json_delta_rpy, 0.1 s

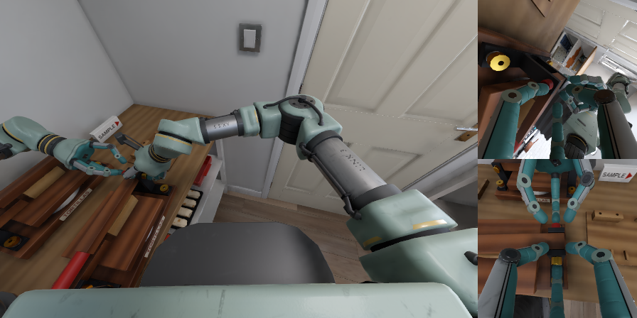R 398 306 144, 12 70 -70, 79 -49 -36, 36, tips 0 -24 147, 21 12 147, -27 15 148. L 407 379 151, -13 -87 -48, 82 -37 44, 32, tips 0 24 146, 21 -12 146, -21 -12 147. Base. Camera 102 3 556, 64 -1 -77, -1 -100 0

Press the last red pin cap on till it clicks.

{"right": {"position": {"x": -0.3, "y": 1.1, "z": 0.9}, "grip": 0.16, "middle": {"middle_x": 2.2, "middle_y": 0.2, "middle_z": -0.9}}, "left": {"position": {"x": -0.6, "y": -1.8, "z": -0.9}, "grip": 0.22}}
